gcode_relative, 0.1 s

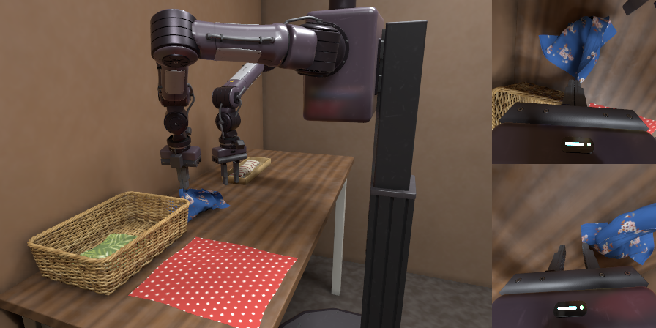R 409 -10 84, 0 0 -100, 57 82 0, 32. L 480 169 121, 5 -14 -99, -98 -18 -3, 0. Base. Camera -113 1038 489, 39 -88 -29, -92 -40 -3

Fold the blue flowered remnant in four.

T1 G91 G1 X0.2 Y2.1 Z-0.2 A-0.1 B0.1 C0.9 S31.4
T2 G91 G1 X0.0 Y0.0 Z0.0 A0.0 B0.0 C0.0 S0.0
